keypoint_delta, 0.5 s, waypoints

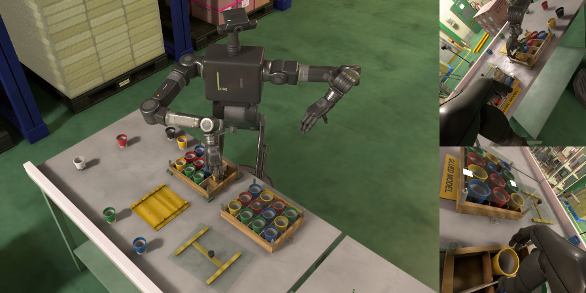R -61 1344 1335, -2 100 -1, 14 0 -99, 57, tips 15 10 124, 24 83 125, 7 83 125, -10 41 63, -22 40 57. L 359 1148 1414, 0 100 0, 94 0 33, 96, tips 15 12 123, 21 -106 124, 4 -106 125, -13 -107 122, -28 -104 102. Base. Camera 2265, -3 66 75, 100 4 0

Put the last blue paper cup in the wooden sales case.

R403466504512499505487499495t500500500i500500500m500500500r500499503l500499502 L499500500501499501501499501 B500500500
